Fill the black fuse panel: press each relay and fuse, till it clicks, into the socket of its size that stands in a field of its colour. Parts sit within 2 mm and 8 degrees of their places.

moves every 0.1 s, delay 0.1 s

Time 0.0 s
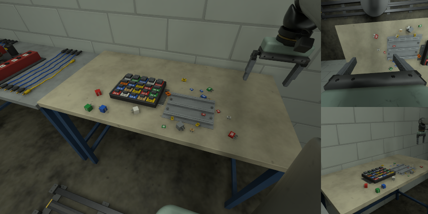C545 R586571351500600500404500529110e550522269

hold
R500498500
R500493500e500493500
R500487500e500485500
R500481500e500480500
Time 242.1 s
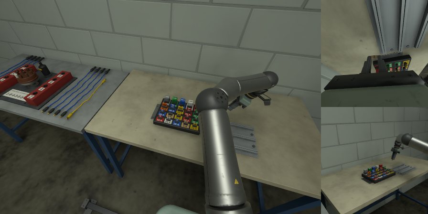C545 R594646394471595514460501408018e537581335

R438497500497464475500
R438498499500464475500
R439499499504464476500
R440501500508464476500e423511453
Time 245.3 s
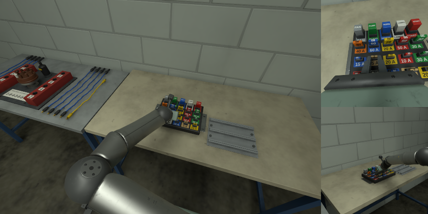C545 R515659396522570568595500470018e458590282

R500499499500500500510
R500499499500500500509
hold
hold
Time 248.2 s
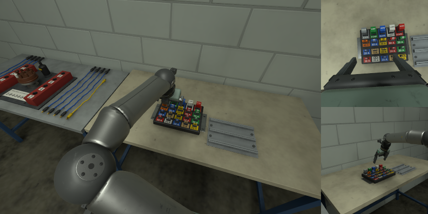C545 R511627386514589544595500470110e466567278

hold
hold
hold
hold
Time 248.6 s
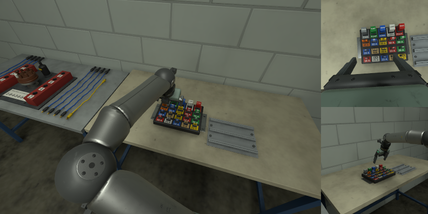C545 R511626386514589543595500470110e466567278

hold
hold
hold
hold
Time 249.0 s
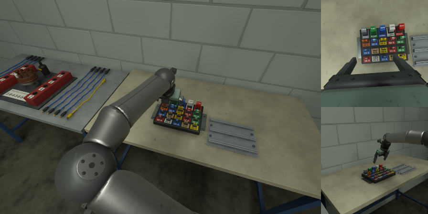C545 R511627386514589543595500470110e466567278

done
